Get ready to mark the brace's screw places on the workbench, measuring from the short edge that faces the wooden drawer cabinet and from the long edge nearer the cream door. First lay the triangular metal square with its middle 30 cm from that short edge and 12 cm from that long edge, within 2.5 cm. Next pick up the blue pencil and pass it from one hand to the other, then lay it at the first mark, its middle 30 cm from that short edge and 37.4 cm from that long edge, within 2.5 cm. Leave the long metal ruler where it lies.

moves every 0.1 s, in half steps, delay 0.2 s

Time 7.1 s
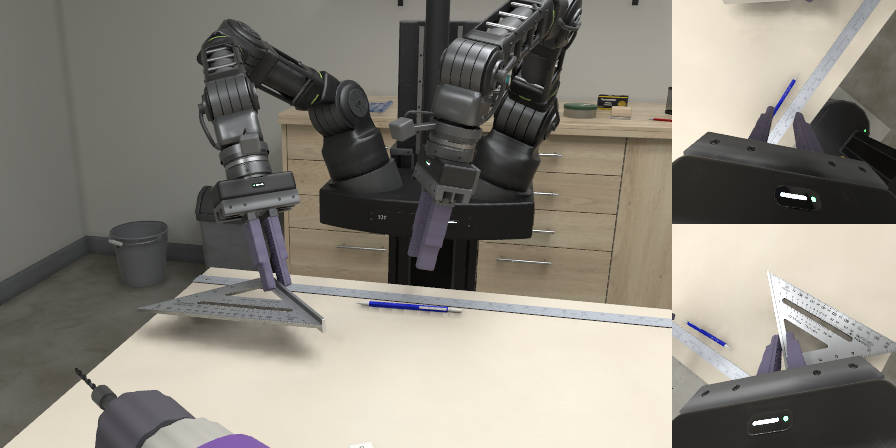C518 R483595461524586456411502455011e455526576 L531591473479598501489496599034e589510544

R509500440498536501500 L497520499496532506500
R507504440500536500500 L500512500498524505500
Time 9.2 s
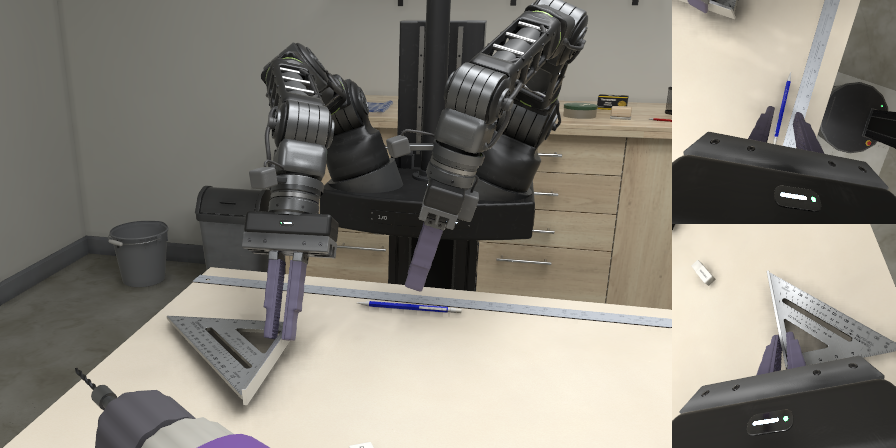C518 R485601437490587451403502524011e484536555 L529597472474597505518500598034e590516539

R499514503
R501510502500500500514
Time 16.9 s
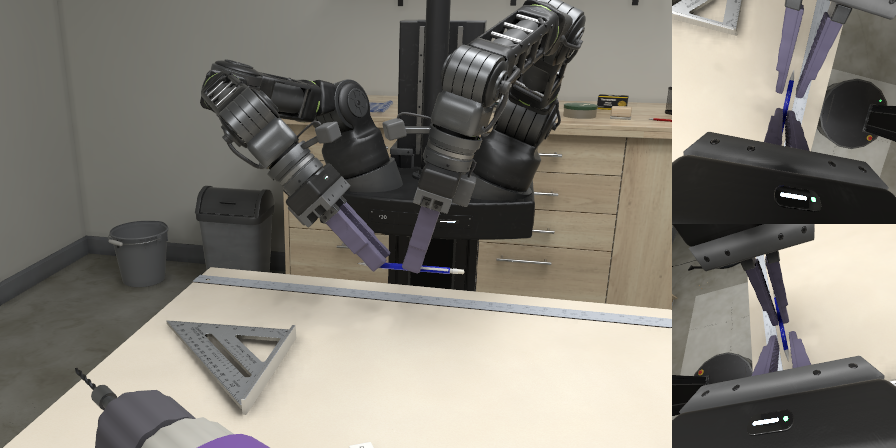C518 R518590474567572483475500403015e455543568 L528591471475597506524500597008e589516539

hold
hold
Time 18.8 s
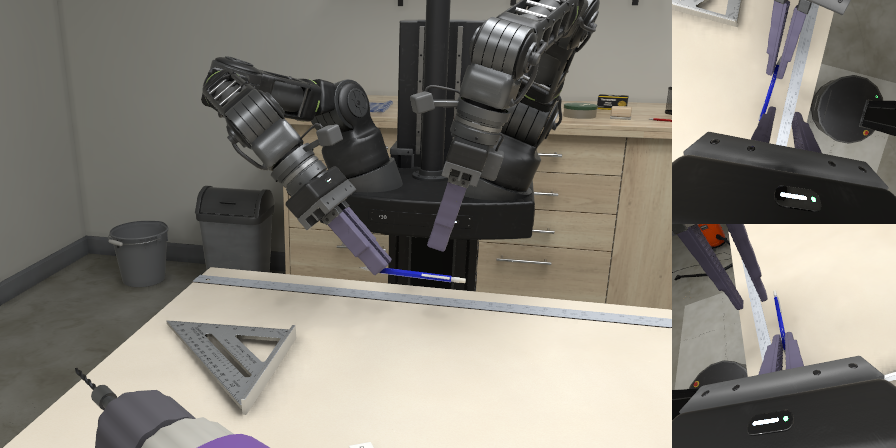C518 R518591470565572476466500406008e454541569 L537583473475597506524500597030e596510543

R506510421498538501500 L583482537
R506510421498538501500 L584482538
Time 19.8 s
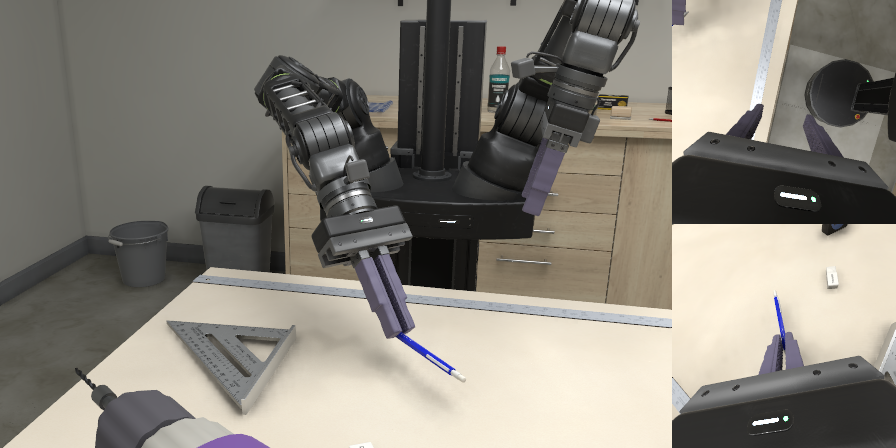C518 R521597429532572439411500454008e480541554 L573574488474596506524500597070e617495563

R494530492500520500500e522504495
R497526499500510500500e507508497
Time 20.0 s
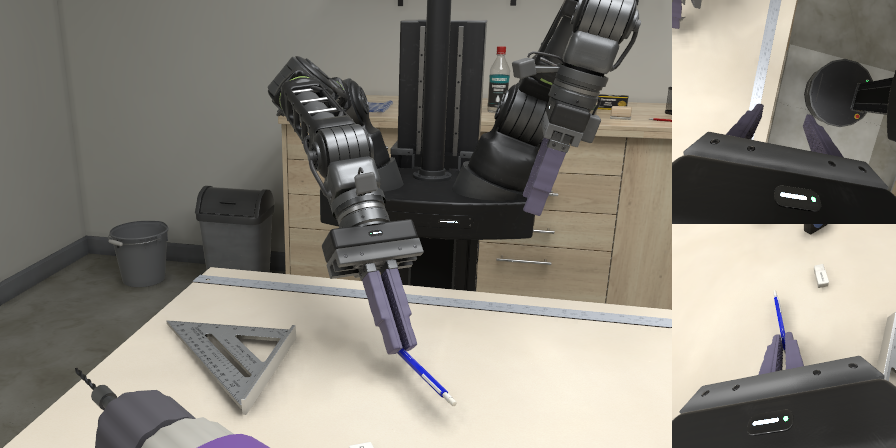C518 R521600426524572435406500466008e486541553 L573573488475597506524500597070e617495564

R499518503
R499512503
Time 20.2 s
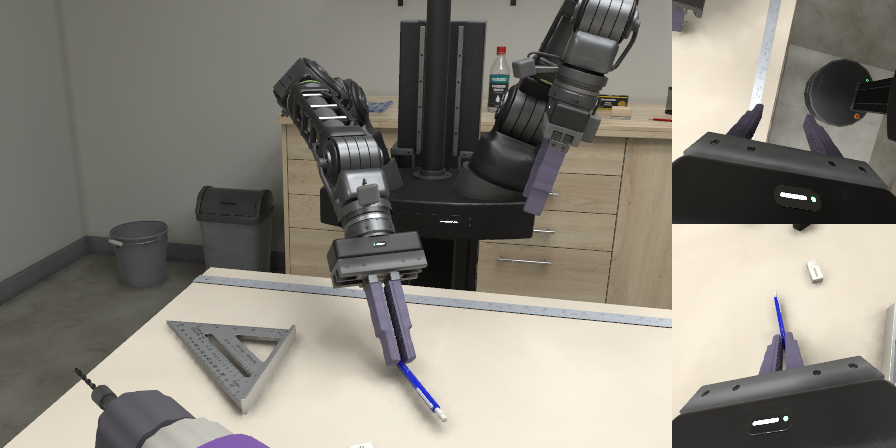C518 R521603425520572434404500472008e489542552 L573574488475597506524500597070e617495564

hold
hold
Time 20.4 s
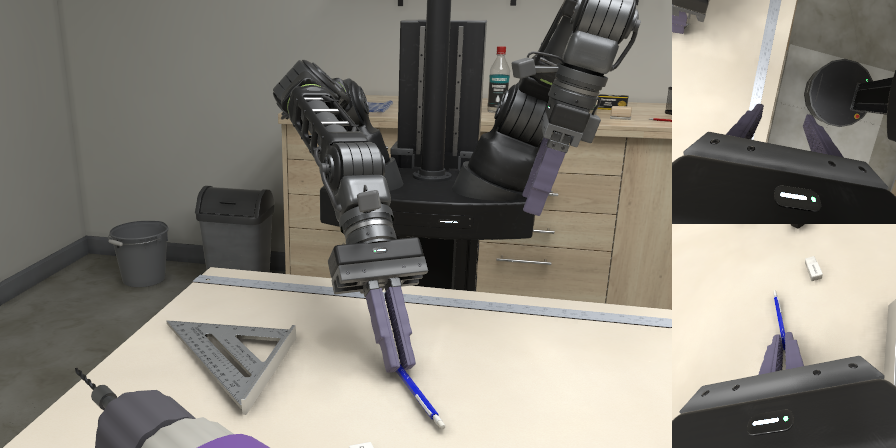C518 R521605425519572433404500472008e489543552 L573573488475597506524500597070e617495564

R500502504
hold
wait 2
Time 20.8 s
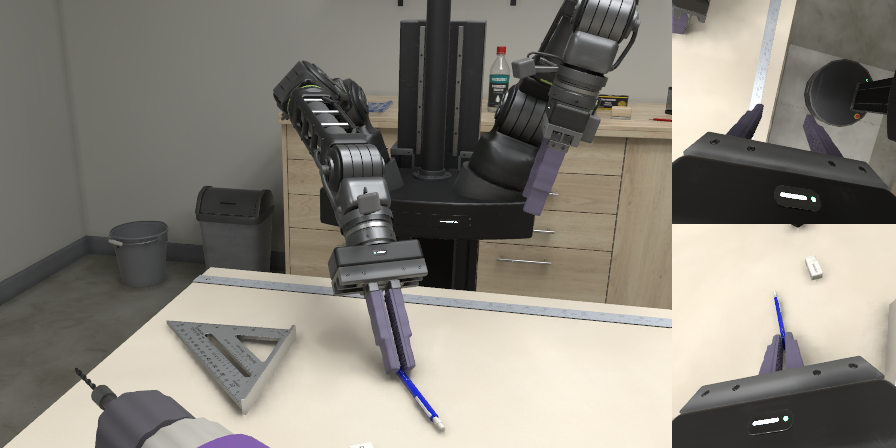C518 R521605425519572433404500472008e489543552 L573573488475597506524500597070e617495564

hold
hold
L498502501
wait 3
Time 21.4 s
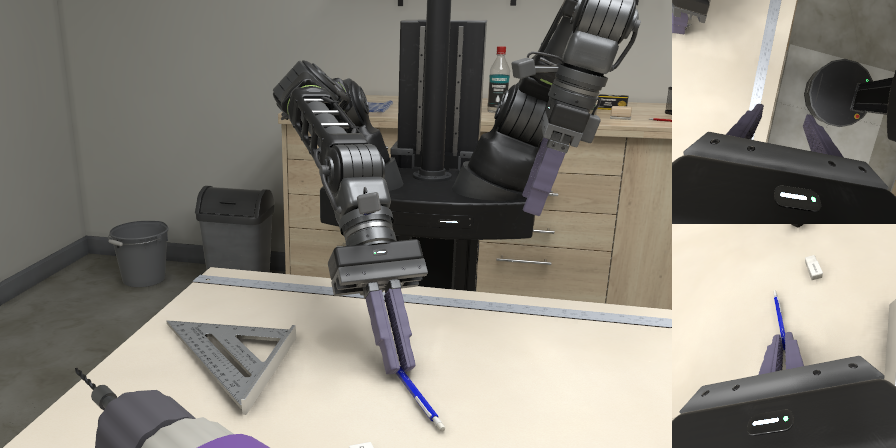C518 R521605425519572433404500472008e489543552 L573574488475597506524500597070e617495563

R499502503500500500520
hold
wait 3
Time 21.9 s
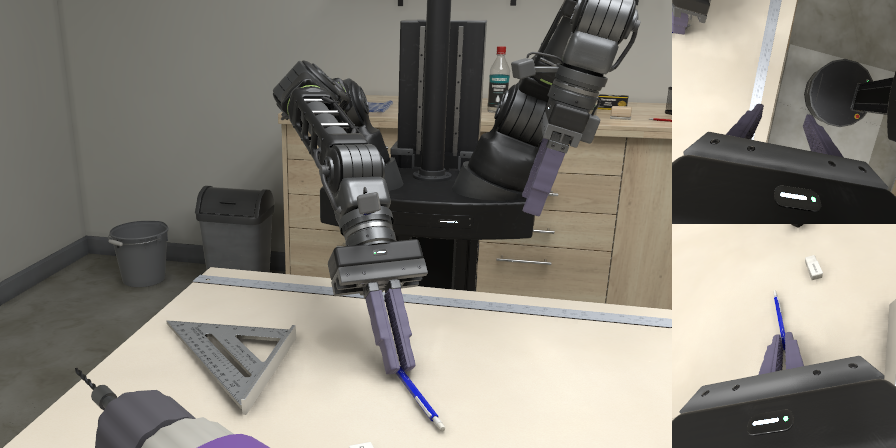C518 R521605425519572433404500472008e489543552 L573574488475597506524500597070e617495563

hold
hold
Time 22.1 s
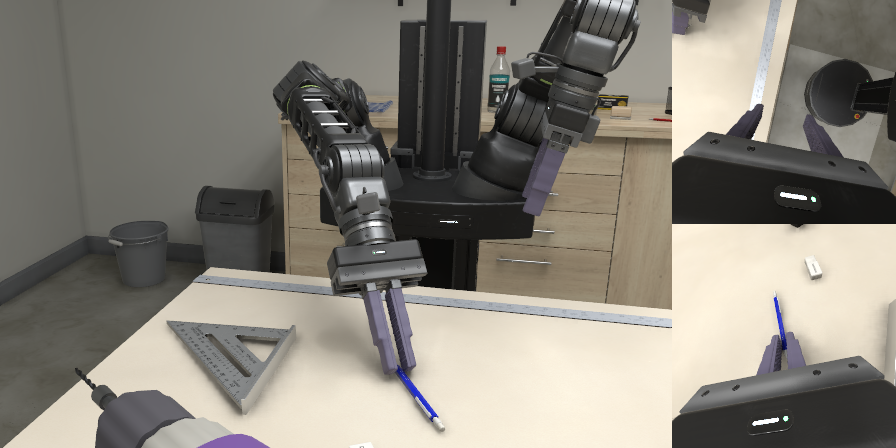C518 R520605425519572433404500472016e488543552 L573574488475597506524500597070e617495563

R506502504 L500500504
R503494507
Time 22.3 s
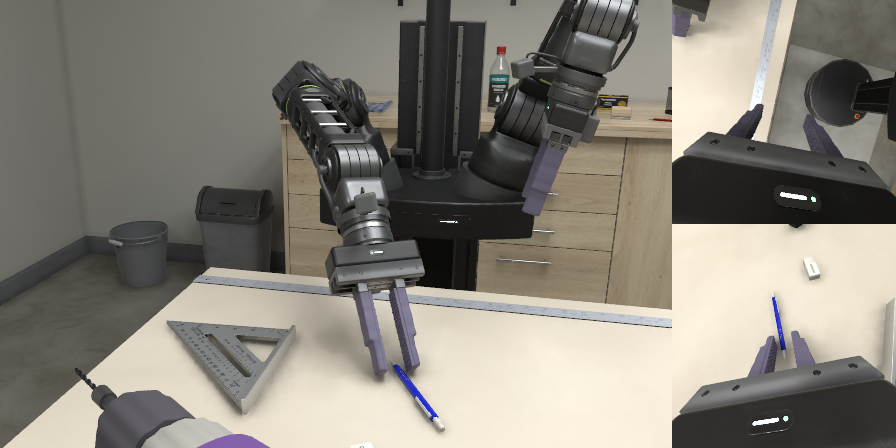C518 R520605425519572433404499473027e488543552 L573574488475597506524500597070e617495563

R501480513 L499502503
R496458521500500500540
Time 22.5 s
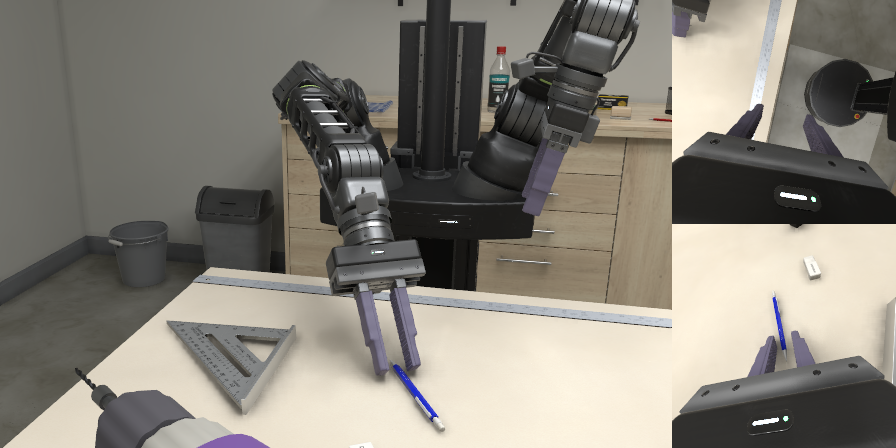C518 R520605425519572433404499473027e488543552 L573574488475597506524500597070e617495563

R493442535500500500540
R493432551500500500540 L499500503
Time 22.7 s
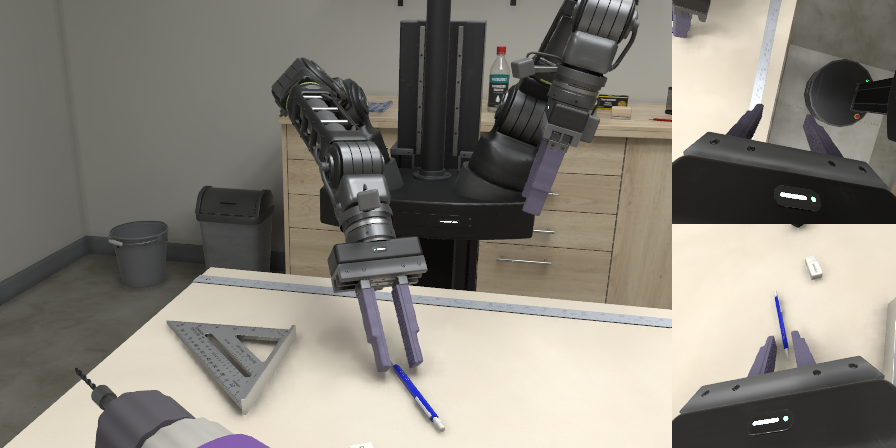C518 R521603426519572433404500472028e488541552 L573574488475597506524500597070e617495563

R492428564500500500536
R492432569
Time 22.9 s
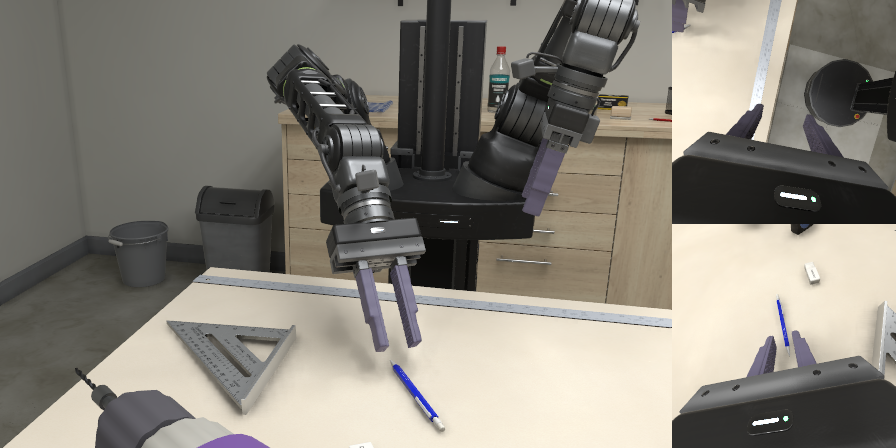C518 R520597429519572433404500472034e485534555 L573574488475597506524500597070e617495563

R492442564
R496456552
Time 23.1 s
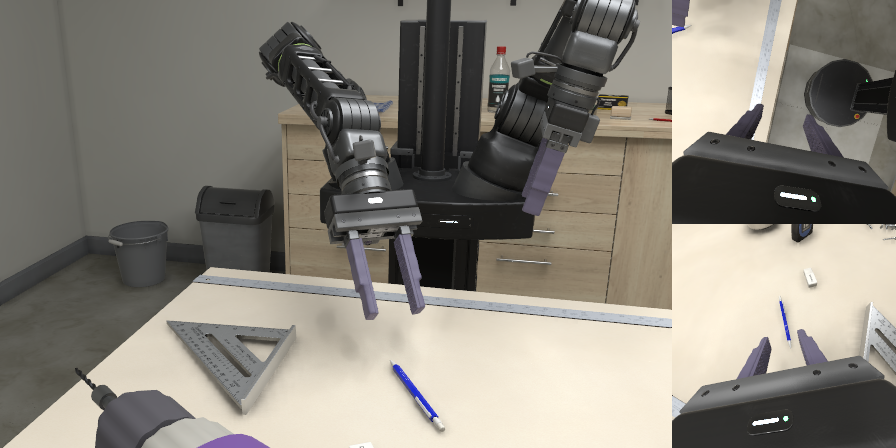C518 R519589436519572433404499472052e481525561 L573573488475597506524500597070e617495563

R499468538
R499480524
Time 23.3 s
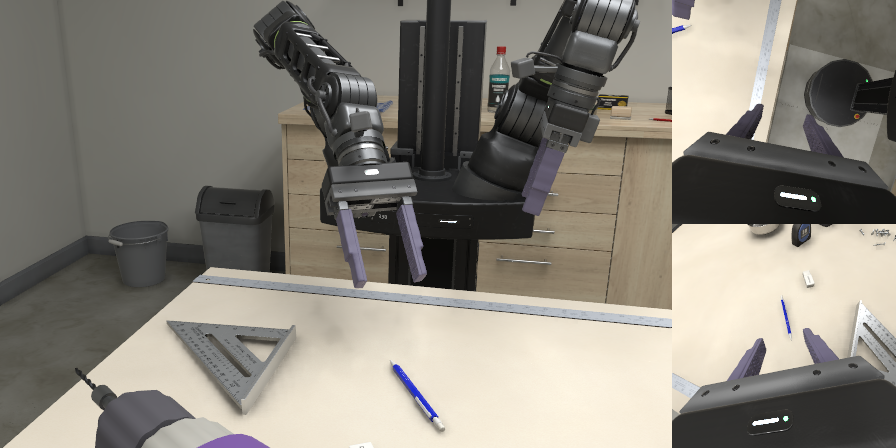C518 R519584441519572433404499472065e479517567 L573573488475597506524500597070e617495563

hold
hold
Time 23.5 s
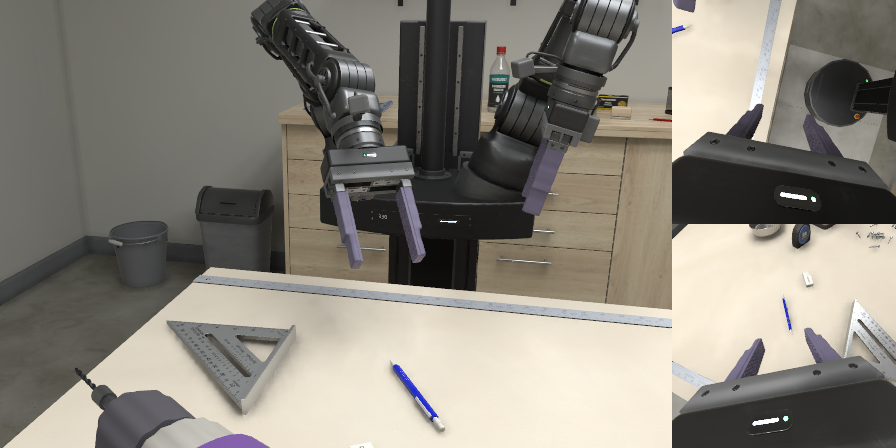C518 R518579447519572433404499472070e478513570 L573573488475597506524500597070e617495563

hold
hold
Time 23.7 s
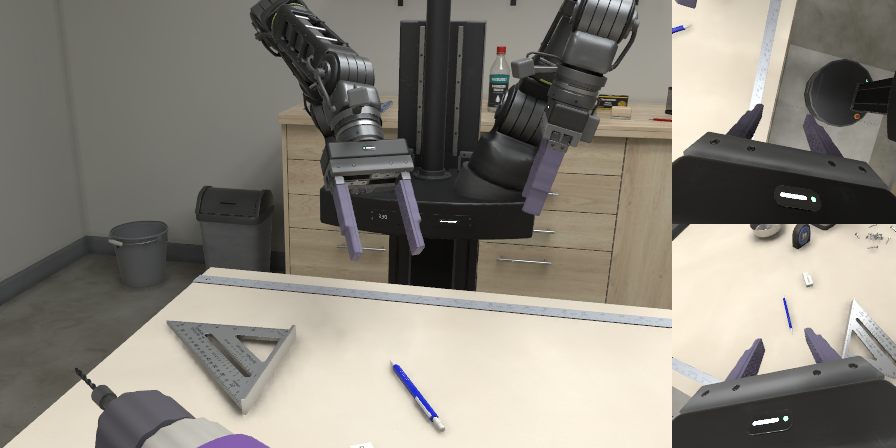C518 R518577448519572433404500472070e477512571 L573573488475597506524500597070e617495563

hold
hold
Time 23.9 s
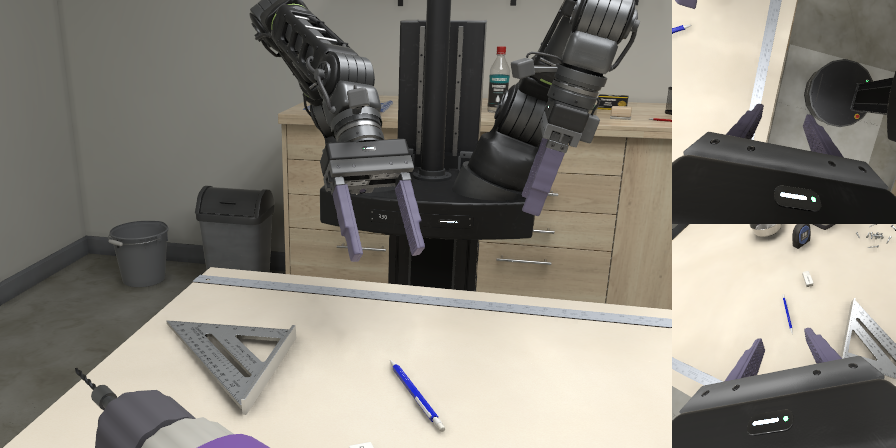C518 R518578448519572433404500472070e477512571 L573574488475597506524500597070e617495563

hold
hold
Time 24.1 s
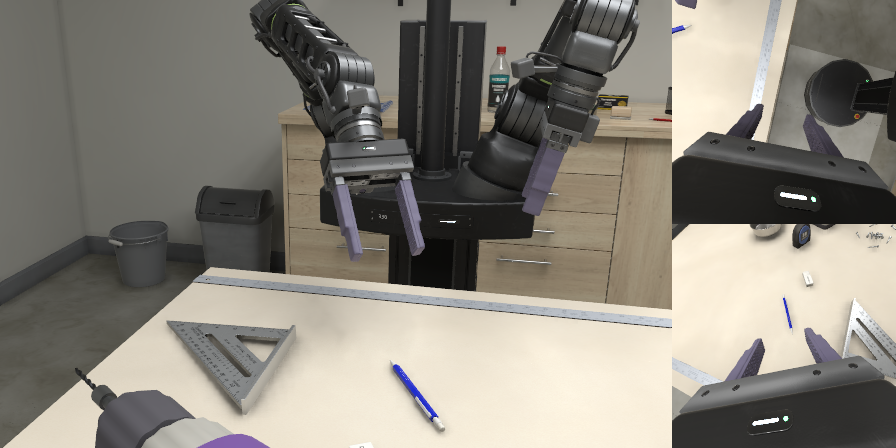C518 R518578448519572433404500472070e477512571 L573573488475597506524500597070e617495563

hold
hold
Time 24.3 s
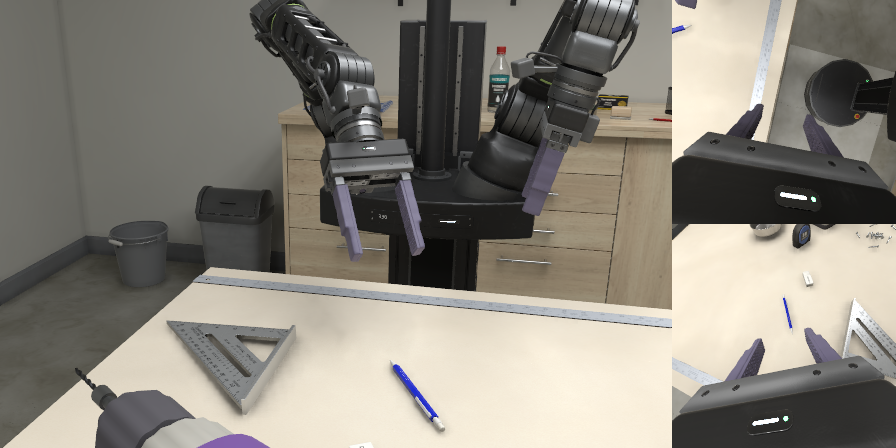C518 R518578448519572433404500472070e477512571 L573573488475597506524500597070e617495563

hold
hold
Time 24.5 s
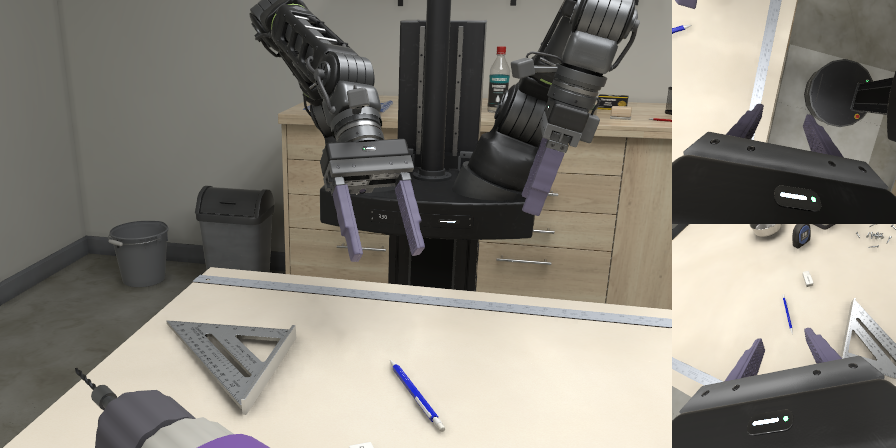C518 R518578448519572433404500472070e477512571 L573573488475597506524500597070e617495563

done
